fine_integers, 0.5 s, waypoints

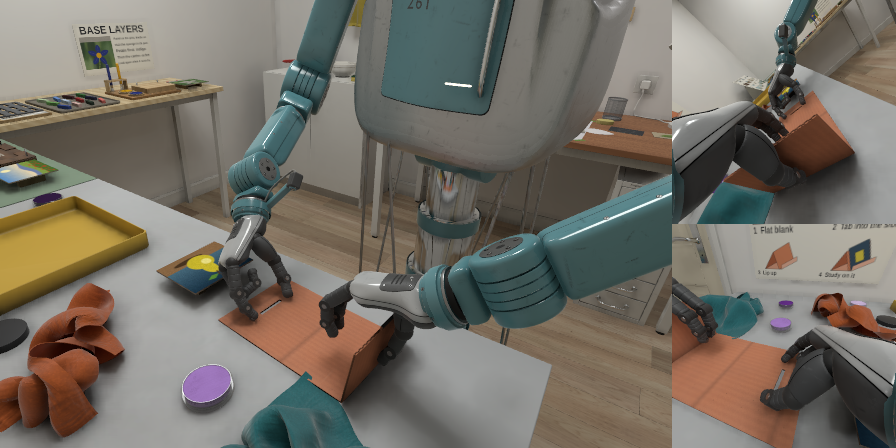R 418 -57 15, -6 65 -76, 99 10 1, 35, tips 18 13 124, 16 82 125, 6 44 69. L 401 112 43, 9 -28 -96, -27 92 -29, 55, tips 14 -10 125, 21 -80 125, 4 -80 125. Base. Camera 715 365 420, -64 -61 -47, -70 71 2
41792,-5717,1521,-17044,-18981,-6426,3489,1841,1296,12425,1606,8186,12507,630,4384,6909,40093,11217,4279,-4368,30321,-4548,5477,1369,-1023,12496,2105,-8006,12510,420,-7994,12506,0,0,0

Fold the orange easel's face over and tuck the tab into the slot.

41280,-5560,586,-17046,-18987,-6217,3536,1543,1247,12424,1508,8138,12505,630,4379,7121,40420,8185,7546,-4359,31072,-680,3985,1640,-1905,12383,2100,-8046,12524,424,-8012,12511,-5,-4,-1
